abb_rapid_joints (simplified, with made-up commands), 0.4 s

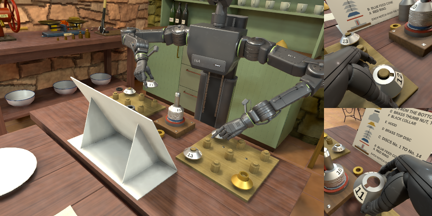R joints 64 73 -67 130 73 -47 61, 447 -153 936, -10 52 -85, 99 17 -1, 45, tips 13 1 105, 12 79 106, 6 38 53, -8 36 47, -18 35 43. L joints 75 76 -105 111 116 -24 -7, 429 223 796, -23 -48 -85, -90 43 0, 59, tips 13 10 104, 12 -88 104, 5 -36 62, -8 -34 55, -18 -33 50. Torso joints 649. Base. Camera 1342 441 1346, -78 -45 -45, -53 84 8
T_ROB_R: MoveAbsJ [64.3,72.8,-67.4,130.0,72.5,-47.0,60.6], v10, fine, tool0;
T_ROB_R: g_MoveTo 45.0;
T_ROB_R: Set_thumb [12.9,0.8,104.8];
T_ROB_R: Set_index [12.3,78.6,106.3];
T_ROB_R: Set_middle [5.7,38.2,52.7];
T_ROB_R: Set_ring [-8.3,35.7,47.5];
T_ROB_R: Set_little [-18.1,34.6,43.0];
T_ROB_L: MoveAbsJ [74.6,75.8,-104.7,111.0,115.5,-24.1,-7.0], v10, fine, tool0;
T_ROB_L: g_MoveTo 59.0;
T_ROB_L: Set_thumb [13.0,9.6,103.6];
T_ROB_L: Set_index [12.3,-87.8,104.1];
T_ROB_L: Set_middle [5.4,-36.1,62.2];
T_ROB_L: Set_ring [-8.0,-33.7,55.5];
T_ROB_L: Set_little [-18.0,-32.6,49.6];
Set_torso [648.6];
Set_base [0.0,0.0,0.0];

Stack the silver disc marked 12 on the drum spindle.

T_ROB_R: MoveAbsJ [70.4,50.0,-68.8,125.2,65.5,-57.7,70.3], v300, fine, tool0;
T_ROB_R: g_MoveTo 29.5;
T_ROB_R: Set_thumb [13.4,11.6,105.2];
T_ROB_R: Set_index [12.6,68.7,107.3];
T_ROB_R: Set_middle [5.7,37.8,53.0];
T_ROB_R: Set_ring [-8.3,35.4,47.7];
T_ROB_R: Set_little [-17.8,34.6,42.9];
T_ROB_L: MoveAbsJ [74.3,75.6,-104.8,110.8,115.7,-23.8,-7.4], v10, fine, tool0;
T_ROB_L: g_MoveTo 58.9;
T_ROB_L: Set_thumb [12.5,9.3,104.0];
T_ROB_L: Set_index [12.4,-87.2,104.2];
T_ROB_L: Set_middle [5.4,-36.3,61.8];
T_ROB_L: Set_ring [-8.1,-33.8,55.0];
T_ROB_L: Set_little [-17.8,-33.0,49.2];
